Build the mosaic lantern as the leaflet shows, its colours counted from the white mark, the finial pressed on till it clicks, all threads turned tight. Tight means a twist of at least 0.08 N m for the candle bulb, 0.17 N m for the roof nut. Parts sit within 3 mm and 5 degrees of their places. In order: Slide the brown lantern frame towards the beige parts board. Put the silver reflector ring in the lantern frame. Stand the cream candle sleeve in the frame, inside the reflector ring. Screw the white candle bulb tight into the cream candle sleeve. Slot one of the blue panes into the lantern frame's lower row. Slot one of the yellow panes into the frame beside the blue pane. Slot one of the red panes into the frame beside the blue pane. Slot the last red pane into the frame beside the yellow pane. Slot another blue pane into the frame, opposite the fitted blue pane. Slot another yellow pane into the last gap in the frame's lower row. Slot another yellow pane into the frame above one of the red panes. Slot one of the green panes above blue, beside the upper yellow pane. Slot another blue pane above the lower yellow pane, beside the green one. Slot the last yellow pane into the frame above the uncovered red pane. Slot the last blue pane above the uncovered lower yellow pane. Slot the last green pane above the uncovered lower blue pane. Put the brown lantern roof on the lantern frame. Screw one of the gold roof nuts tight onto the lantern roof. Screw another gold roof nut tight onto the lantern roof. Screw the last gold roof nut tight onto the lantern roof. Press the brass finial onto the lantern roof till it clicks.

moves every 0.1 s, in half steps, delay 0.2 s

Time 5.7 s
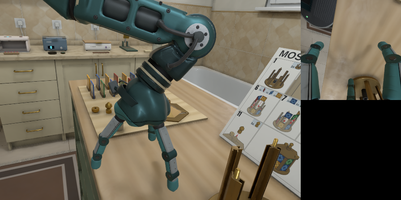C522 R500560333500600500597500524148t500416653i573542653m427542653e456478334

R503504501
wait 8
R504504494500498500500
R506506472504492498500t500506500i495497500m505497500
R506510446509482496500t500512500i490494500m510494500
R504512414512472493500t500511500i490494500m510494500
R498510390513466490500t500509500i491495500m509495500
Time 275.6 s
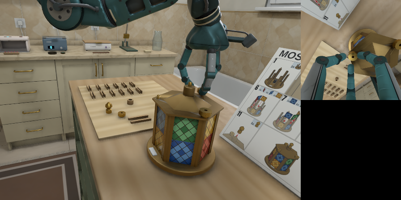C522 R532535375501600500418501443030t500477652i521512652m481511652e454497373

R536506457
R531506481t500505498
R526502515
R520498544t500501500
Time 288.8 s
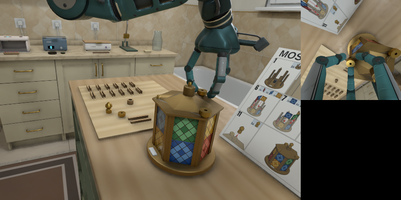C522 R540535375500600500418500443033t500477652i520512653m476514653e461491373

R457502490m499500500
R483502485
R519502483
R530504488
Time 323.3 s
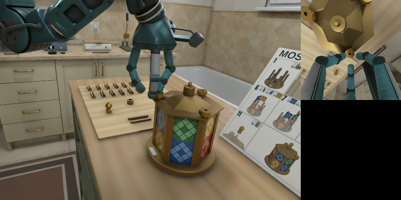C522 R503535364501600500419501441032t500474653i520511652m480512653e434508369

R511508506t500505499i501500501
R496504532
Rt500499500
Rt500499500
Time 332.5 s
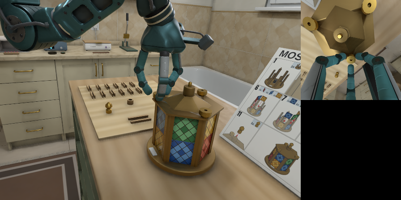C522 R507535363500600500419500442030t500476653i520511653m479512653e436508370

R480502498
R505502476
R522502465
R529502464t500503499
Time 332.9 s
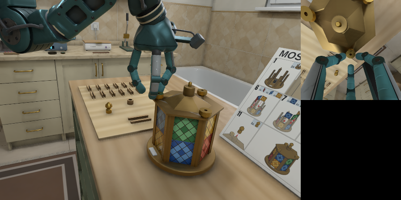C522 R504535364500600500419500442031t500475653i520512653m479512653e433509370

R529502486t500506499
R526502515t500505499
R520504537
R514504544t500499500
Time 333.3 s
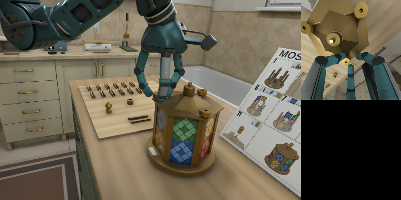C522 R509535360500600500419500442030t500479652i520512653m478513653e438506368

R496504532t500499500m505497498
R473504513t500498500
R456504499t500499500m501499499
R453504491i495497498
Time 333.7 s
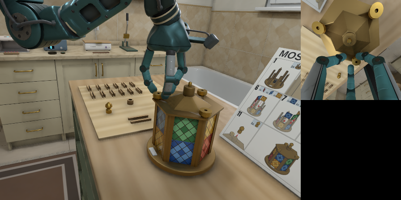C522 R510535366501600499419500442032t500478652i523513654m479512653e436507371

R473502483i493496497
R502502473
R525502466i499500500
R534502462
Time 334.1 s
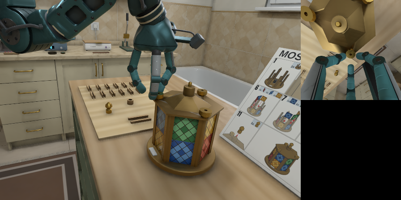C522 R503535364500600500419500442030t500476653i520511652m480511652e433509370

R532504483t500504499i501501501
R525502514t500504499
R517502536t500500501
R514504544t500499501
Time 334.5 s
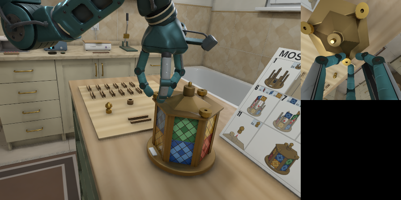C522 R509535360500600500419500442030t500479652i520512652m478513653e438506368

R497506534t500499500
R475506512t500499500
R456504499
R451504492
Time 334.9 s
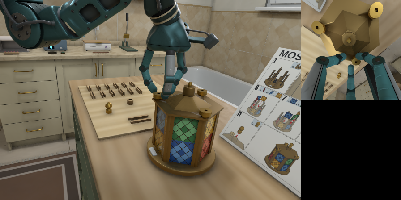C522 R510535366501600499419500442032t500477653i523513653m480512652e436507371

R471502482i493496497
R503500471
R525502466i499499499
R535504464t500503499i501500501
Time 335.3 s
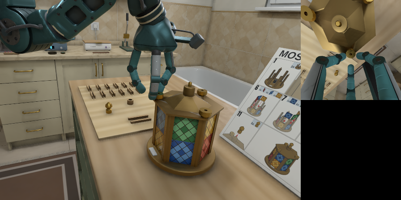C522 R503535364501600500419500442031t500475653i520512652m480512652e433509370

R532504483t500505498
R525502514
R517502536
R515504548
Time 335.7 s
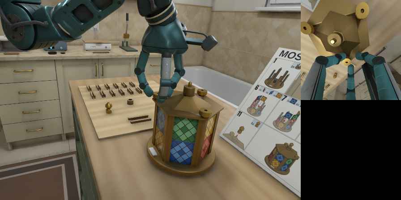C522 R509535360500600500419500442030t500478652i520512653m478513653e438506368

R497506534t500499501
R474506515
R456504499t500499501
R449504491i496498498
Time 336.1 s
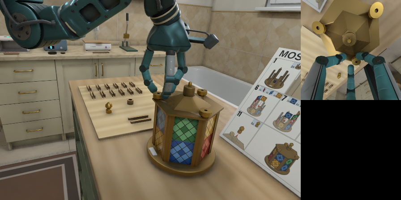C522 R510535367501600499419500442032t500477652i523513654m479512652e436507371

R478502488i493496497
R516502487500494500500i494497498
R530508490501460502500i499499500
R518510492501424502500
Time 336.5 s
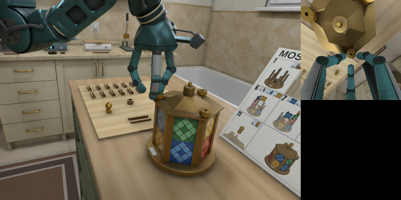C522 R504535364501600500419500442030t500477653i520512652m480512652e434508370

R507508495500404500500
R499502498500406500500
R496500502502440499500
R497500503502476499500
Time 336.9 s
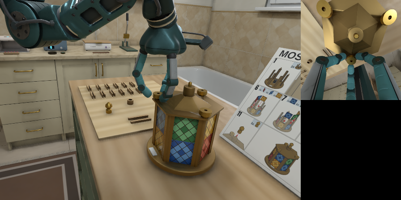C522 R508537363500600500460500409030t500477653i520512652m480512652e443504366

hold
hold
hold
hold
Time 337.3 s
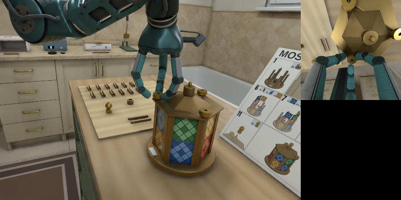C522 R507536364500600500477500403030t500477653i520512652m480512652e444503366

hold
R500502500
Rt500504500i498499500m502499500
R502504499500502500500t500506500i496498500m504498500
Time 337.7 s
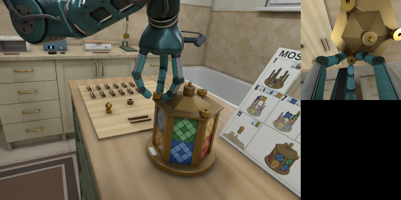C522 R507536363500600500477500403030t500477653i520512652m480512652e444503365

hold
R499504498500502500500t500506500i496498500m504498500
R500502500500504500500t500501499i495497500m504498500
Ri500500499m504498500
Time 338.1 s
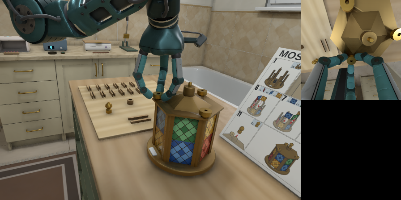C522 R508536363500600500476500403022t500481653i517510653m483510652e444503365

Rt500507497i493496496m506496497
R500504500500502500500t500518492i481489488m518490489
R500504500500506500500t500525486i471483480m527484480
R499502498500518500500t500520489i476486485m522487485
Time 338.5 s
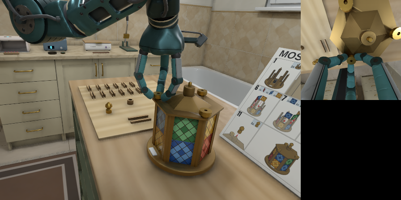C522 R508536363500600500474500403020t500482653i517510652m485509653e444503366

R499502498500528500500t500520489i475485484m523487485
R499502498500536500500t500522488i472484481m525485482
R499502498500538500500t500525486i469482478m528484479
R499502498500538500500t500526485i468481476m529483477
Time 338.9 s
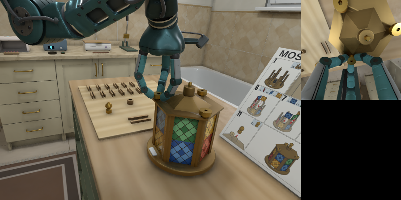C522 R508537364500600500461501408017t500484652i516509652m486508652e442504366

R499502498498538501500
R497502499498538501500
R497502499500538500500
R496502500500536500500i470483478m531482477
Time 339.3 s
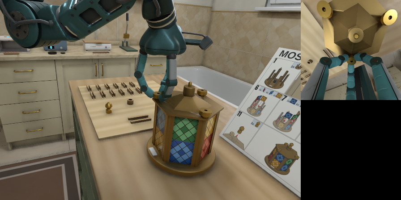C522 R508537363500600500439500421017t500485652i515509652m485509652e438506368

R494500500500536500500
R494500502500538500500
R494502502500540500500
R494502502500538500500
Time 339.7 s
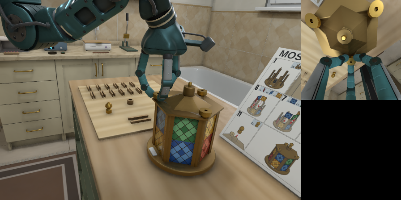C522 R508537363500600500421500439017t500485652i514508651m484509652e436508370

R494502502500538500500
R494502502500538500500
R494502502501536502500
R495502504501526502500
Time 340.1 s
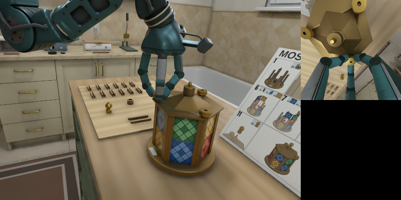C522 R508537363501600500408501461017t500485652i514508651m483510652e433509371

Rt500525485i470484478m532482475
hold
hold
Rt500514493i484491491m517490490
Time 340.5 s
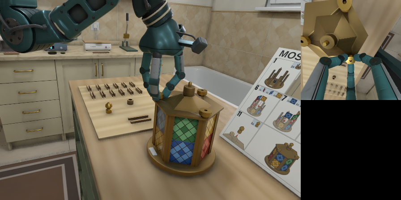C522 R508536363500600500403501474017t500483653i514508652m486508652e432509372

R501502502t500500501i499500500m501500500
Rt500499500i501500500m499500500
Rt500499500i501501500m499501500
R500504500t500498499i501500499m498501499
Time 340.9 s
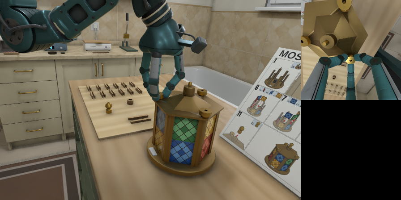C522 R507536363500600500403500475020t500481653i516509653m484509652e433509372

Rt500497499i501501499
Rt500494500i504502500m495503500
Rt500494500i505503500m496502501
Rt500494501i503502501
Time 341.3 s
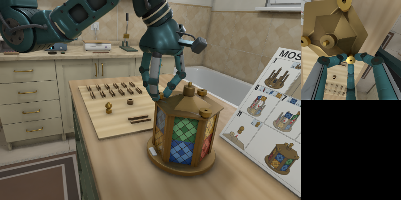C522 R507536363500600500403500475025t500479652i518510652m482510652e433509372

hold
Rt500496501
R502502499
Rt500496501
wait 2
R502504499500462500500
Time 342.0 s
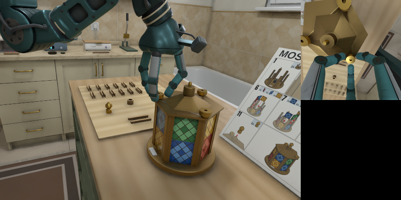C522 R507536363500600500403500475033t500475652i521512653m479512653e433509372

R502504499500422500500t500498501
R502502499500404500500t500500501
R502500499500402500500t500503500
R502502499500402500500
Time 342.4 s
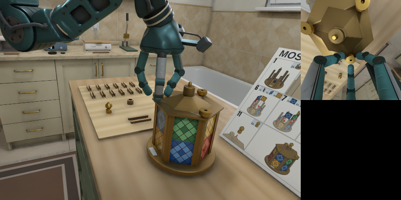C522 R507536363500600500423500436034t500473653i521512653m479512653e436507369

R502502499502408499500
R502502499502442499500
R500502500500478500500
hold
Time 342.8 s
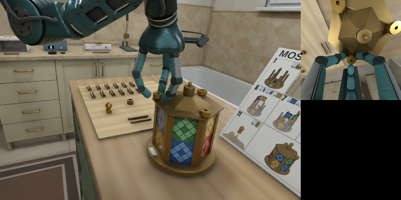C522 R508536363500600500472500404032t500475653i521512653m479512653e444503366

R500502500500500500500
hold
hold
hold
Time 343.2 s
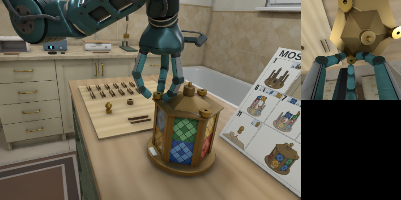C522 R508536363500600500474500404032t500475653i521512653m479512653e444503366

hold
hold
R502502499
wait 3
R500504500500502500500t500506500i495497500m504497500
R500506500
R500506500500502500500t500506500i495497500m505497500
R500504500500502500500t500506500i495497500m505497500
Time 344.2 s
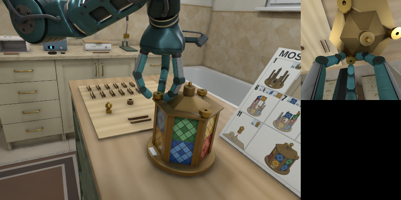C522 R508536363500600500473500404028t500478653i520511653m481511653e444503365

R500502500500504500500t500501500i495497500m501500500
Rt500506497i492496496m508496496
R500504500500504500500t500516491i480489487m520488487
R500504500500506500500t500524486i472484479m529483479
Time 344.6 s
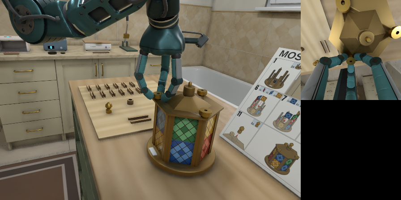C522 R508536363500600500471500404021t500481654i516509654m483510653e444503366

R498502501500518500500t500519490i477487485m523486485
R498502501500530500500t500519490i477487485m525486484
R498500501500538500500t500522488i474485482m527484481
R498500501500542500500t500524486i471484478m530483478
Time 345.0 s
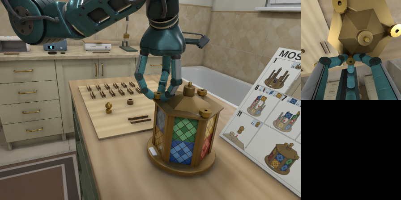C522 R508537363500600500463500407018t500483652i514508652m484509652e442504366

R501502502500542500500t500526484i471483477m530482477
R503502501500542500500m529483478
R503502501500542500500i471483478
R503502501499542498500
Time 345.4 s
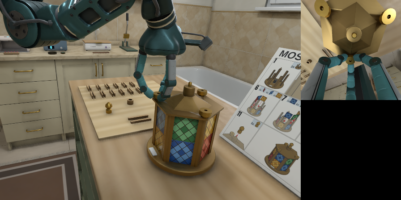C522 R507537363500600500438500421017t500482652i514508652m486508652e438506368

R504502498499542498500
R501500497500542500500
R500500496500542500500t500523486i468481476
R498502496500542500500
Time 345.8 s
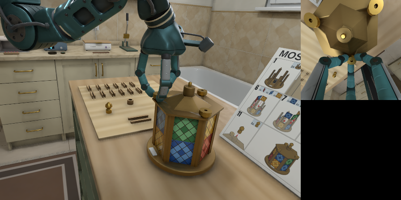C522 R508537364500600500419500442017t500485651i516509652m486508651e435508370

R496502500500542500500
R496502502500538500500t500522488i471483478m532481477
R497502503500526500500
hold
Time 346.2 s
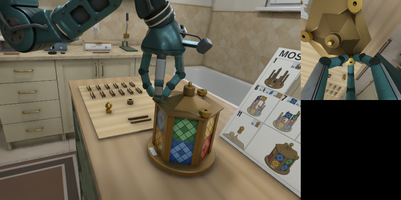C522 R508537363500600500406501467017t500485651i513508651m483510652e433509372

hold
Rt500523487i471484478m533481475
Rt500518491i477487485m526485483
Rt500506497i492495496m510494496
